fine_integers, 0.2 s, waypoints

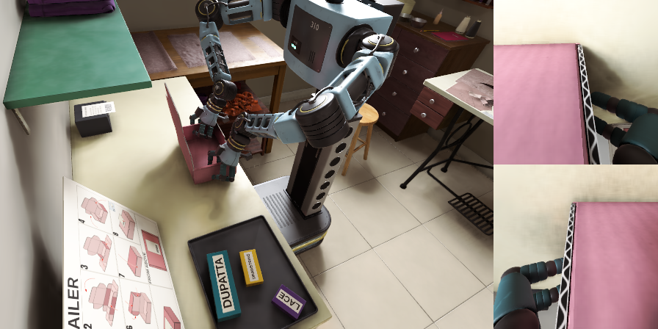R 471 -112 818, 54 -5 -84, 3 100 -4, 4, tips 19 -9 107, 19 11 107, -19 12 104, -19 -9 107. L 475 114 813, 53 1 -85, 5 100 4, 31, tips 19 24 109, 19 -24 109, -19 -24 109, -19 24 109. Base. Camera 690 719 1517, -35 -62 -71, -90 42 7
47081,-11191,81843,285,25701,-663,398,1857,-869,10693,1857,1148,10726,-1857,1178,10439,-1857,-914,10723,47531,11437,81259,737,25871,338,3111,1852,2380,10893,1857,-2352,10890,-1857,-2384,10903,-1857,2429,10884,0,0,0

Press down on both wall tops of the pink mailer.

47130,-11115,81984,251,25682,-674,0,1857,-172,10121,1857,-122,9606,-1857,378,9939,-1857,265,9638,47610,11611,80779,683,25695,418,3111,1851,2374,10874,1857,-2352,10917,-1857,-2400,10914,-1857,2437,10887,-4,7,1
